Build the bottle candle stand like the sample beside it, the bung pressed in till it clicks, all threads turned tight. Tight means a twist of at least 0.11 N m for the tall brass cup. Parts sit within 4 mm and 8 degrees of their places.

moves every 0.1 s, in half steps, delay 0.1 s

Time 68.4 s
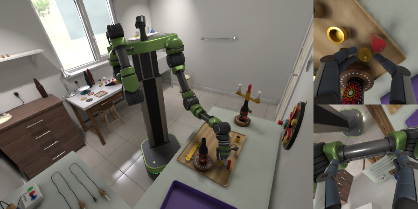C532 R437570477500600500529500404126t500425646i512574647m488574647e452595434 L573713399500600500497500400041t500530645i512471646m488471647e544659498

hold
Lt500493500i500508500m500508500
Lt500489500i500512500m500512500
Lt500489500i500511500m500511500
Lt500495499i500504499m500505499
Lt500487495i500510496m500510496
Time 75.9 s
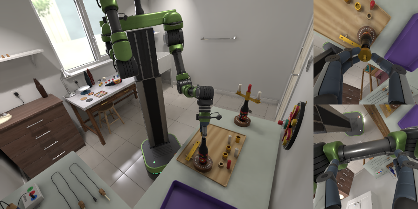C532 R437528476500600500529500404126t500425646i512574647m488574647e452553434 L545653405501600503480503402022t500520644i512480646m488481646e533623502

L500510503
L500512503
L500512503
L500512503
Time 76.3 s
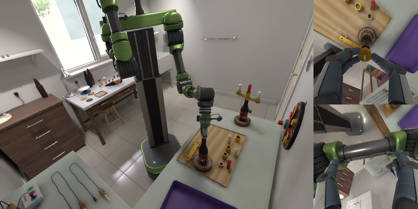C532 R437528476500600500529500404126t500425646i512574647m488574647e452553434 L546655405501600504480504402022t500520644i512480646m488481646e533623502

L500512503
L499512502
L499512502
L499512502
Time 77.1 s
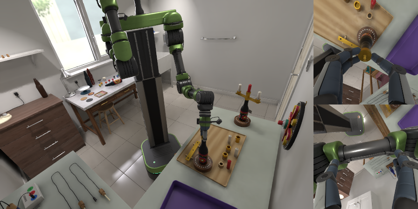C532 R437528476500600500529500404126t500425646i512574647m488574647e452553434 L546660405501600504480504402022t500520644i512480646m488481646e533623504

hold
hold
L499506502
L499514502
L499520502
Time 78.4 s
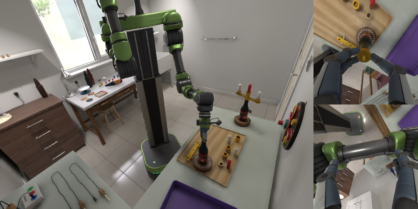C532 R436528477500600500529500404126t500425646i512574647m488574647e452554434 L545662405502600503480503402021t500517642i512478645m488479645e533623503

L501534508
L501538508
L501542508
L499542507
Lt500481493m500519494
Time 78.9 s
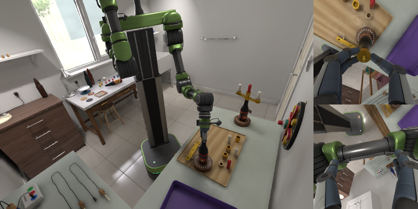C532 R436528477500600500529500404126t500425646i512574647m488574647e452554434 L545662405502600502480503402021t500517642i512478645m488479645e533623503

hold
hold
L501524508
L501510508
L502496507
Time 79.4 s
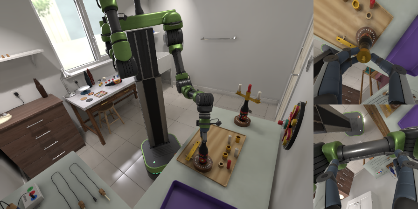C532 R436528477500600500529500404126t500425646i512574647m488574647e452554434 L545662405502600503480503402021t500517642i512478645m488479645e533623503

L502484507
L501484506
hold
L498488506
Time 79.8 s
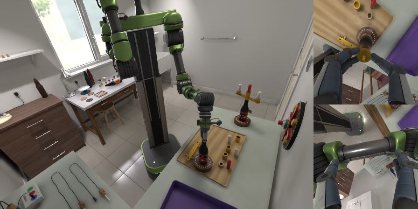C532 R437528476500600501529501404126t500425646i512574647m488574647e452554434 L546661405501600504480504402022t500518643i512479646m488480646e533624504

hold
hold
hold
hold
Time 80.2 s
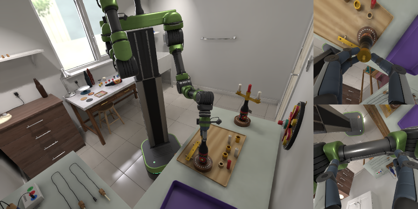C532 R437528477500600500529500404126t500425646i512574647m488574647e452553434 L545660406501600503480504402022t500518643i512479646m488480646e533624504

L500502500t500484494i500515495m500514495
L500506503t500495499i500505499m500505499
Lt500501500i500499500m500499500
L499496504t500502500i500498500m500498500
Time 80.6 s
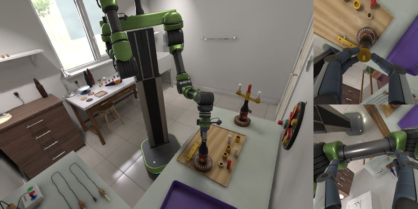C532 R437528476500600500529501404126t500425646i512574647m488574647e452553434 L546661405501600504480504402023t500519644i512478647m488479646e533624504

L499476502t500503500i500497500m500497500
L499458502t500503500i500496500m500496500
L499442502500506500500t500506501i500496500m500495500
L496436502500516500500t500506501
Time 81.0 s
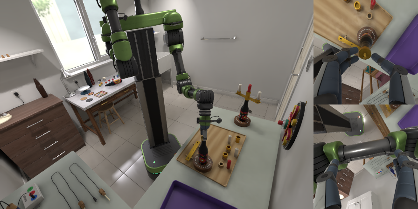C532 R437528477500600500529500404126t500425646i512574647m488574647e452553434 L546657405501600503480504402031t500523644i512474647m488475647e533623503

L486428499500528500500t500505501m500497500
L475426495500538500500t500503501
L461428491500544500500
L451440491500548500500t500501500
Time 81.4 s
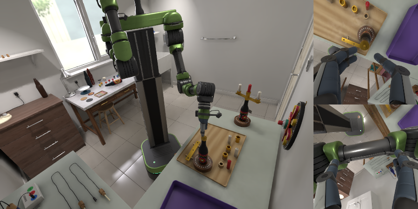C532 R437528476500600500529500404126t500425646i512574647m488574647e452553434 L543645404502600503464503407040t500529645i512472647m488472647e534621500

L438456493500548500500
L433474500500550500500
L433498510502550501500
L435518519500550503500
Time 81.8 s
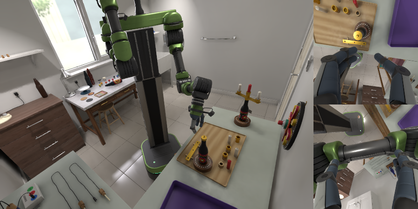C532 R437528476500600500529500404126t500425646i512574647m488574647e452553434 L533639403503600502439504421040t500529645i512472647m488472647e532617495

L443540528500548503500
L454554537499548502500
L463564542499548502500
L473570545499548502500
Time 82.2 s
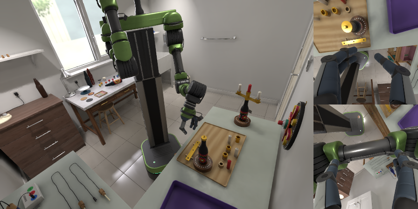C532 R437528476500600500529500404126t500425646i512574647m488574647e452553434 L525644407503600502421503438040t500529645i512472647m488472647e529619497

L479574548500548503500
L485578550502548501500
L492580551500548500500
L499582551500548500500
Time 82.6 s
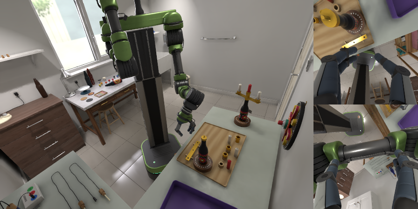C532 R437528476500600500529500404126t500425646i512574647m488574647e452553434 L520658415502600501406502466040t500529645i512472647m488472647e528624504

L507586552499550502500
L512588551500550503500
L521590551502548501500
L528592551502548501500
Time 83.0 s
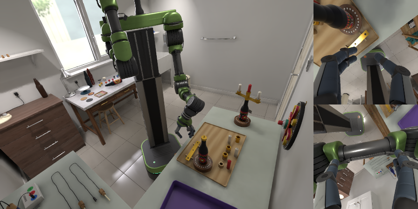C532 R437528476500600500529500404126t500425646i512574647m488574647e452553434 L521673424502600499400502495040t500529645i512472647m488472647e528627510

L540592549500548500500
L550594546500550500500
L558596542500550500500
L562596538502548501500
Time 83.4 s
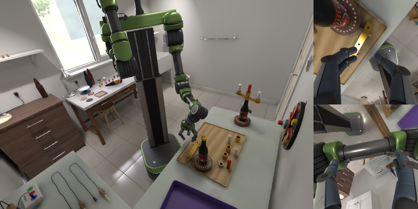C532 R437528476500600500529500404126t500425646i512574647m488574647e452554434 L528689431501600499403502523040t500529645i512472647m488472647e530629513

L557590531502544501500
L548582524502540501500
L533564514500532500500
L519544508500524500500
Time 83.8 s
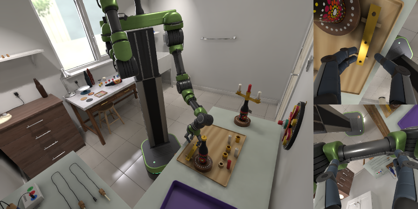C532 R437528476500600500529500404126t500425646i512574647m488574647e452554434 L538704436500600500412500547040t500529645i512472647m488472647e533627511

L507524504
hold
hold
hold
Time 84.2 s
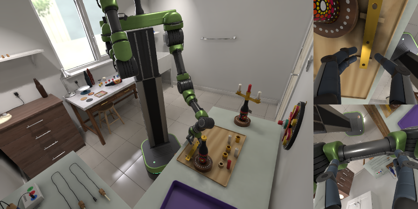C532 R437528476500600500529500404126t500425646i512574647m488574647e452553434 L539709437500600500416500554040t500529645i512472647m488472647e535625507

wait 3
L497508503
L495520503
L495536503
L496542502
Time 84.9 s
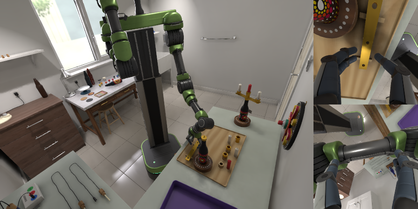C532 R437528476500600500529500404126t500425646i512574647m488574647e452554434 L539710437500600500416500554040t500529645i512472647m488472647e535625507

L497540503
L497530503
L500516503
hold
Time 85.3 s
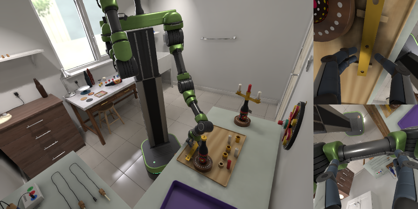C532 R437528476500600500529500404126t500425646i512574647m488574647e452554434 L539717437500600500416500554040t500529645i512472647m488472647e535623503

L500500503
hold
hold
Lt500492500i500509500m500509500
Lt500489500i500512500m500512500
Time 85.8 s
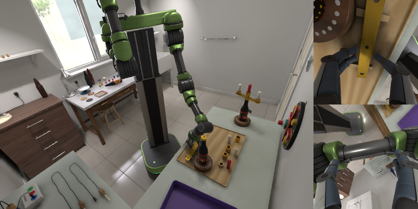C532 R437528477500600500529500404126t500425646i512574647m488574647e452553434 L539718437500600500416500554040t500529645i512472647m488472647e536622503

Lt500492500i500508500m500508500
Lt500495498i500504498m500504498
Lt500487495i500509496m500510496
Lt500479490i500516493m500517493
L499488502t500479490m500517493
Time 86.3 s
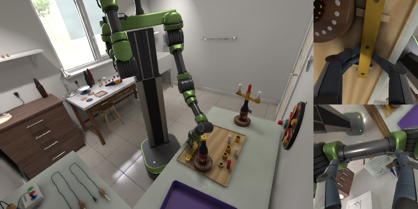C532 R437528476500600500529500404126t500425646i512574647m488574647e452554434 L539718437500600500416500554024t500521645i512481646m488479646e536622503

L499472502500496500500t500478490i500518493m500519493
L497452500499486502500t500479491
L495432503499474502500
L492412504497464500500
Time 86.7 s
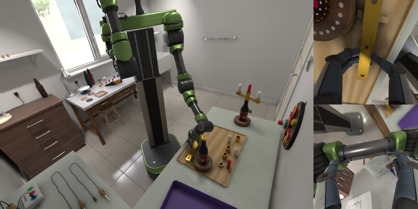C532 R437528476500600500529500404126t500425646i512574647m488574647e452553434 L538715437500600500414500552022t500519644i512481646m488480646e535624505

L486396504500458500500
L479386504500456500500
L469382503500454500500
L461382504500454500500
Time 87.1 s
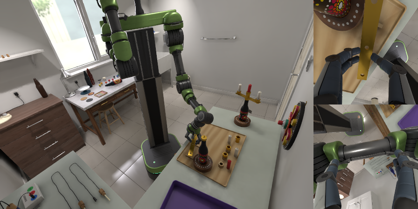C532 R437528477500600500529500404126t500425646i512574647m488574647e452553434 L537702437500600500406500534022t500519644i512481646m488480646e533630515

L454380506500452500500
L450380508499452502500
L448378509499452502500
L452382515499454502500
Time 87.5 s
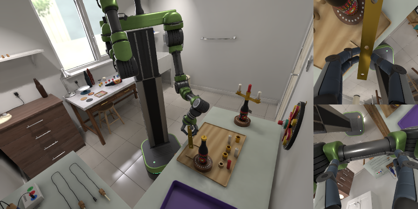C532 R437528476500600500529501404126t500425646i512574647m488574647e452554434 L531682437501600500400501507022t500519644i512481646m488480646e530632522

L460382517500454500500
L475390518502454501500
L492398516500452500500
L511408512500452500500
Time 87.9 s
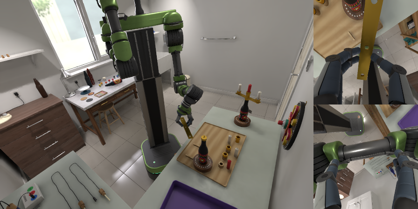C532 R437528476500600500529500404126t500425646i512574647m488574647e452554434 L523662439501600499402501480022t500519644i512481646m488480646e528634525

L526420506500452500500
L539434493500452500500
L546452481500454500500
L551468466500454500500
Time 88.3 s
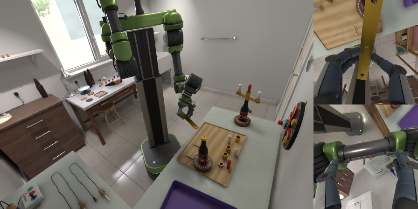C532 R437528476500600500529500404126t500425646i512574647m488574647e452554434 L526646440500600500413500451022t500519644i512481646m488480646e529633523

L551482454500454500500t500480492i500519493
L548494444498452499500
L545502439498452499500
L540510435498454499500
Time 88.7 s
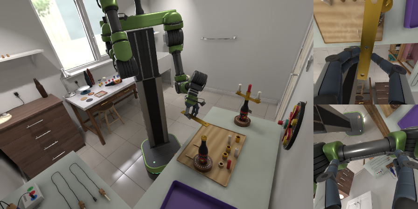C532 R437528476500600500529500404126t500425646i512574647m488574647e452554434 L533642435500600501427500431022t500519644i512481646m488480646e531631518

L540518432498454499500
L535526435498456499500
L530530442498458499500
L521532455498466499500
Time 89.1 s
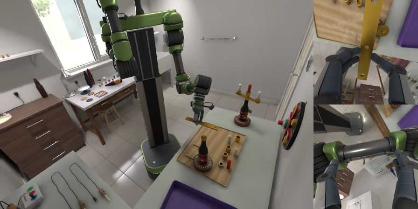C532 R437528476500600500529500404126t500425646i512574647m488574647e452553434 L541645422500600501451501413022t500519644i512481646m488480646e533628512

L512532473498476499500
L506526489498486499500
hold
hold
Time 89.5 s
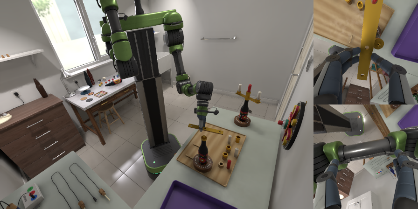C532 R437528476500600500529500404126t500425646i512574647m488574647e452553434 L544651415500600501467501406022t500519644i512481646m488480646e533627511

L499498502498500499500
hold
hold
hold
hold
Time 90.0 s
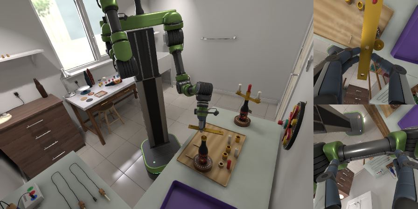C532 R437528476500600500529500404126t500425646i512574647m488574647e452553434 L544652415500600500467500405022t500519644i512481646m488480646e533628511

L495498493501500496500
L488498483502500494500
L481500469503500490500
L479502462504500488500
L481506466503500490500
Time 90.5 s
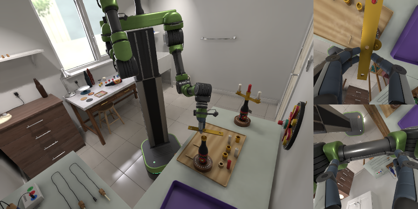C532 R437528477500600500529500404126t500425646i512574647m488574647e452553434 L544652413503600501467502405022t500519644i512481646m488480646e532626508

L486508476504500493500
L492504488501500496500
hold
hold
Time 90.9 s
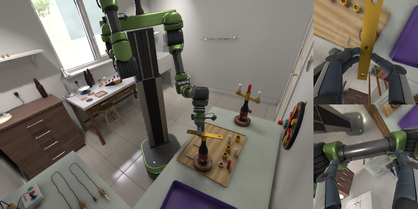C532 R437528476500600500529500404126t500425646i512574647m488574647e452553434 L541654407508600504468506406022t500519644i512481646m488480646e530624504

hold
hold
hold
L500500503
L500504503
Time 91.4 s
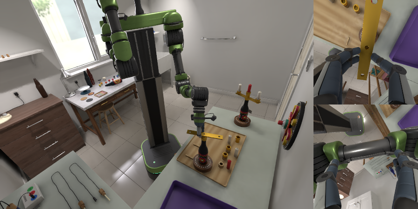C532 R437528476500600500529500404126t500425646i512574647m488574647e452553434 L541654407508600504468506406022t500519644i512481646m488480646e530624504

L500508503
L500510503
L500512503
L500512503
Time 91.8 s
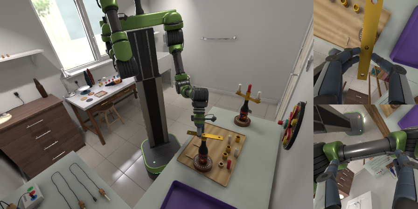C532 R437528476500600500529500404126t500425646i512574647m488574647e452553434 L541656407508600504468506406022t500519644i512481646m488480646e530624504

L500512503
L500512503
L500512503
L499508502
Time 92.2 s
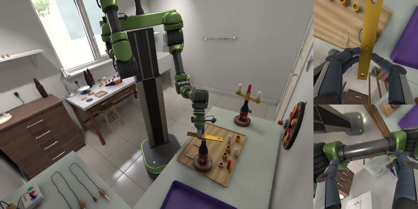C532 R437528476500600500529500404126t500425646i512574647m488574647e452553434 L541658407508600504468506406022t500519644i512481646m488480646e530625505

hold
hold
L500498503
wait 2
Lt500488496i500512496m500512496
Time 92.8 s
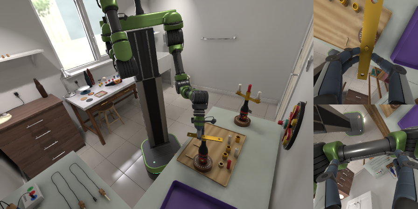C532 R437528476500600500529500404126t500425646i512574647m488574647e452553434 L541659407508600503468506406022t500519644i512481646m488480646e530625505

Lt500498499i500502499m500502499
L499496502t500501500i500499500m500499500
L499492502t500502500i500498500m500498500
L499476502t500503500i500497500m500497500
L502458501t500505500i500494500m500495500
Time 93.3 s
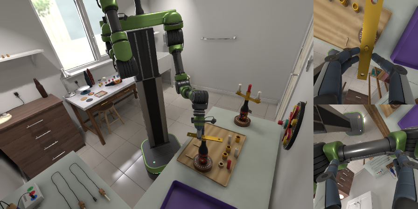C532 R437528476500600500529500404126t500425646i512574647m488574647e452554434 L541659407509600504468506406026t500522644i512479647m488478646e530625505

L511448506500506500500t500505501i500494500
L525448510499512502500t500504501
L553458520499518502500t500503501
L585472528500520503500m500499500
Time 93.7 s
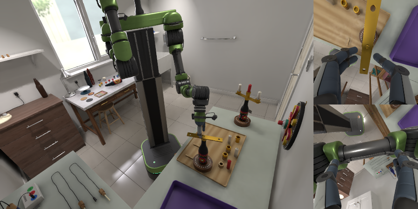C532 R437528476500600500529500404126t500425646i512574647m488574647e452554434 L542652408508600503465506406037t500527645i512473647m488473646e531624504

L612494537500520503500
L626514541500520503500t500501500
L629536544499518504500
L625552543500516503500
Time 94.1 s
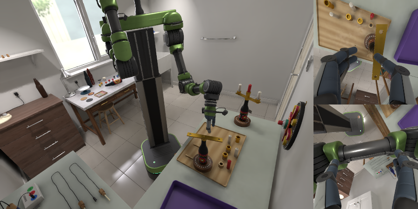C532 R437528476500600500529500404126t500425646i512574647m488574647e452554434 L559649413507600502454505411039t500529645i512472647m488472646e539623505

L615570542499512504500
L605584542499510502500
L595594544499508502500
L592596549499504502500
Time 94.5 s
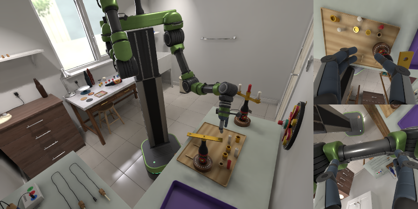C532 R437528477500600500529500404126t500425646i512574647m488574647e452553434 L577658419505600501448504415040t500529645i512472647m488472646e547624509

L591594553500498503500
L593590560500492503500
L593584566500488503500
L595578570499482502500
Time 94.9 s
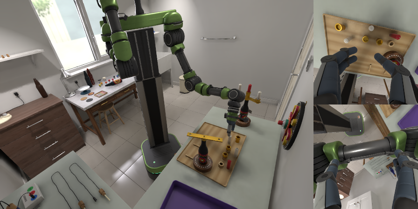C532 R437528477500600500529500404126t500425646i512574647m488574647e452553434 L593675427503600501446503416040t500529645i512472647m488472646e552624513

L595574573497478503500
L594574572497474503500
L583576566499474502500
L569576554499474502500
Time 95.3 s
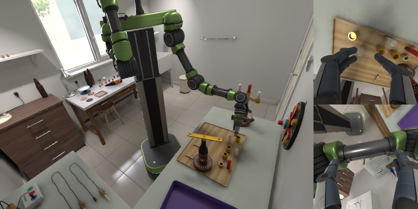C532 R437528477500600500529500404126t500425646i512574647m488574647e452553434 L609689438501600500455501411040t500529645i512472647m488472646e558624517

L545566537500480500500
L524552522500486500500
L508530509
hold
